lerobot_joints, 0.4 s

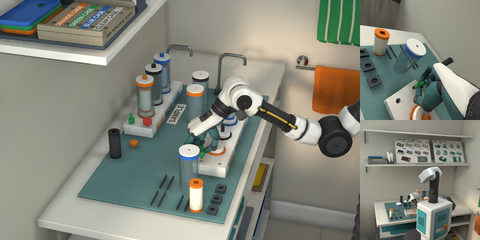R joints 37 1 89 9 -84 -8, 615 -216 888, 3 2 -100, 98 18 3, 7, tips 18 31 106, 18 62 108, 6 45 63, -10 43 55, -22 42 51. Torso joints 320. Base. Camera 745 1261 1889, -4 -86 -51, -100 5 -1
{"j1.pos": 36.7, "j2.pos": 1.4, "j3.pos": 89.0, "j4.pos": 8.6, "j5.pos": -84.3, "j6.pos": -8.2, "grip.pos": 7, "thumb_x.pos": 17.6, "thumb_y.pos": 31.5, "thumb_z.pos": 106.2, "index_x.pos": 17.9, "index_y.pos": 61.6, "index_z.pos": 107.6, "middle_x.pos": 6.5, "middle_y.pos": 44.6, "middle_z.pos": 62.7, "ring_x.pos": -9.9, "ring_y.pos": 43.4, "ring_z.pos": 55.4, "little_x.pos": -21.8, "little_y.pos": 42.1, "little_z.pos": 50.8, "t1.pos": 319.8, "forward.pos": 0.0, "left.pos": 0.0, "turn_left.pos": 0.0}

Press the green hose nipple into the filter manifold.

{"j1.pos": 36.1, "j2.pos": 1.6, "j3.pos": 89.2, "j4.pos": 9.1, "j5.pos": -83.0, "j6.pos": -8.2, "grip.pos": 0, "thumb_x.pos": 18.2, "thumb_y.pos": 36.9, "thumb_z.pos": 103.4, "index_x.pos": 19.1, "index_y.pos": 54.7, "index_z.pos": 104.4, "middle_x.pos": 6.5, "middle_y.pos": 44.6, "middle_z.pos": 62.6, "ring_x.pos": -10.0, "ring_y.pos": 42.8, "ring_z.pos": 55.6, "little_x.pos": -21.3, "little_y.pos": 41.7, "little_z.pos": 51.2, "t1.pos": 319.8, "forward.pos": -0.1, "left.pos": 0.0, "turn_left.pos": 0.0}
